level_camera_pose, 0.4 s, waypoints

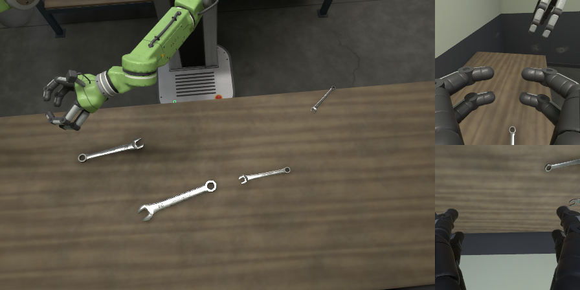R -668 757 345, 3 94 -34, 100 0 9, 126, tips 18 -74 147, 18 74 147, -18 74 147, -18 -74 147. L -411 767 325, -92 25 -32, -31 9 95, 32, tips 18 24 131, 18 -24 131, -18 -24 131, -18 24 130. Camera 1153, 0 96 30, 100 -1 0
R333689336503594466600500509126t500500500i500500500m500500500r500500500 L397692331408525468469509595032t500500500i500500500m500500500r500500500

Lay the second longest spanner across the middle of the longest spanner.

R333690336 L407706332418553477473500596031
